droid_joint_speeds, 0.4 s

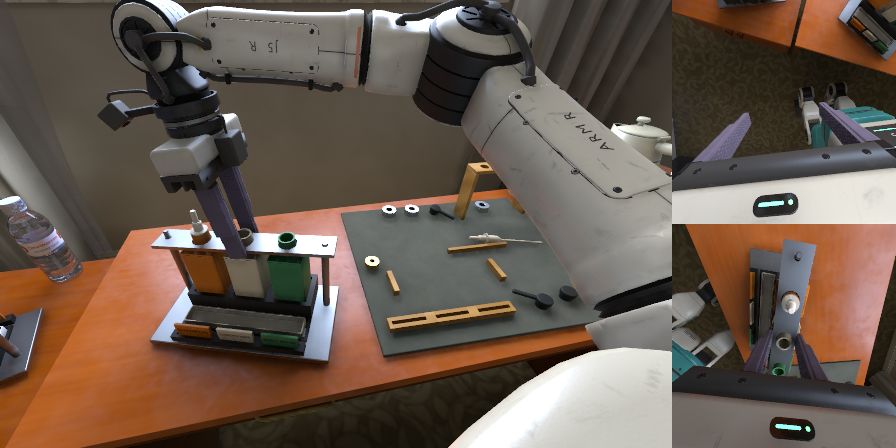R joints 112 19 -100 74 -68 101 4, 498 -119 148, -10 -9 -99, 76 -65 -1, 42. L joints 6 138 33 100 -32 109 -147, 281 301 366, 0 0 -100, 0 -100 0, 128. Torso joints 209. Base. Head -34 37. Camera 142 -48 432, 66 -44 -61, -56 -83 0

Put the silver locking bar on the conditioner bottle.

[-0.03, 0.07, 0.00, 0.10, -0.03, -0.10, 0.02, 0.75, -0.01, 0.00, 0.00, -0.01, 0.00, 0.00, 0.00, 0.00, 0.000, 0.000, 0.000, 0.000, 0.00, 0.00]
